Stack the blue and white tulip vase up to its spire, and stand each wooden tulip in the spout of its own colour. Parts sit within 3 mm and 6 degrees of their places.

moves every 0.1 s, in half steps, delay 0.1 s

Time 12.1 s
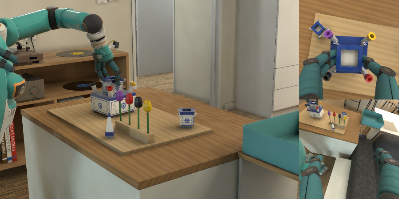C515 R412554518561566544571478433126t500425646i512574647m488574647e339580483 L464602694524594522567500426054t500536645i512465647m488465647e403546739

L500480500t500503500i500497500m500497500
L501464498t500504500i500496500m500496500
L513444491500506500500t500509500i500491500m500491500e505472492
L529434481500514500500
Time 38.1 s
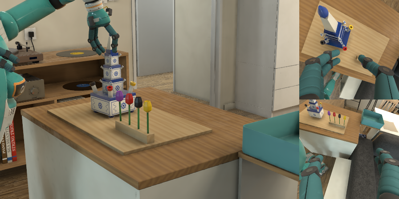C515 R412554518561566544571478433126t500425646i512574647m488574647e339580483 L463569671524597510583485447045t500531645i512470647m488470647e409525728

L530522438478470493500
L530522438478470493500
L529522440478470493500
L529520440477470495500
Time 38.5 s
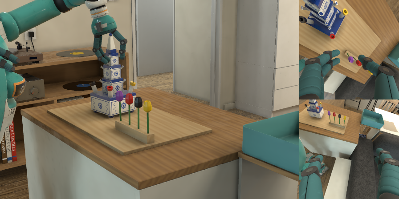C515 R412554518561566544571478433126t500425646i512574647m488574647e339580483 L471574656528596500592473473045t500531645i512469647m488470647e418529720

L528520442477472495500
L528522442478472498500e527512470
L528522442478470498500e524508470
L529520440478470498500
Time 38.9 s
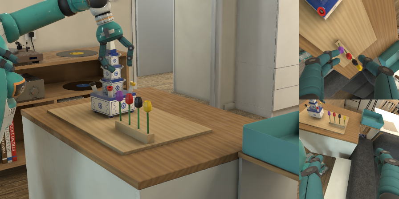C515 R412554518561566544571478433126t500425646i512574647m488574647e339580483 L477579643531594490595468499045t500531645i512469647m488470647e424531714

L529522440477472499500
L530520438476472501500
L531522437476470501500
L531524434476470501500
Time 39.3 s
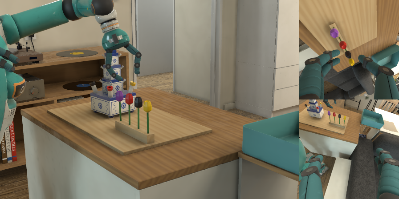C515 R412554518561566544571478433126t500425646i512574647m488574647e339580483 L483583631534593482593470521045t500531645i512469647m488470647e429535708

L533526433476472501500
L534528432477474502500
L532528435479476503500
L526530452484484502500
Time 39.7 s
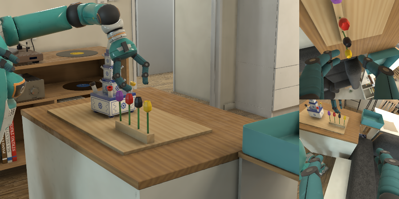C515 R412554518561566544571478433126t500425646i512574647m488574647e339580483 L492589615537589473586479547045t500531645i512469647m488470647e436542696

L519530474493492500500
L511520490
hold
L500500500498500499500
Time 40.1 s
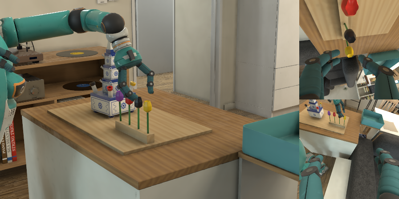C515 R412554518561566544571478433126t500425646i512574647m488574647e339580483 L494593612537588472584481551045t500531645i512469647m488470647e437545693

hold
hold
L507510497t500497500i500503500m500503500
L512522493m500503499
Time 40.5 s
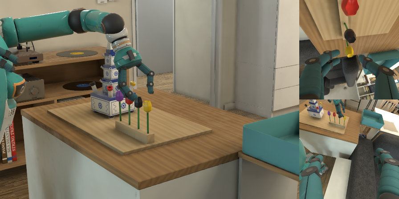C515 R412554518561566544571478433126t500425646i512574647m488574647e339580483 L494593611538588471584481551045t500531645i512470647m488470647e437545693

L515534488m500502500
L516538486t500496499i500503499m500503499
L514534490t500499500i500501500m500500501
L510524492t500501500
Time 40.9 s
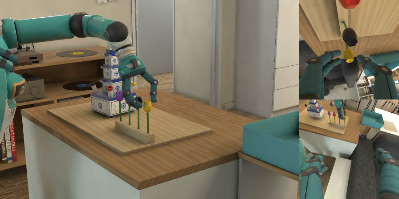C515 R412554518561566544571478433126t500425646i512574647m488574647e339580483 L498601609538588471584481551037t500527645i512473646m488473646e438549691

L505512496m500499500
Lt500501500
hold
L500500500
Lt500496500i500504500m500504500
Li500505500
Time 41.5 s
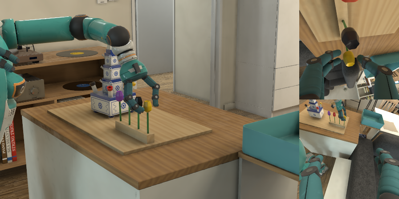C515 R412554518561566544571478433126t500425646i512574647m488574647e339580483 L499603608538588471584481551039t500529645i512473647m488472646e439551689

Lt500496500i500505500m500504500
Lt500496500i500505500m500504500
Lt500496500i500505500m500504500
Lt500496500i500505500m500504500
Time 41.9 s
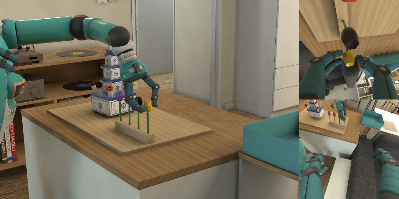C515 R412554518561566544571478433126t500425646i512574647m488574647e339580483 L499603608538588471584481551029t500524645i512478647m488477646e439551689

Lt500496500i500505500m500504500
Lt500501500i500500499m500504500
Lm500504500
Lm500504500
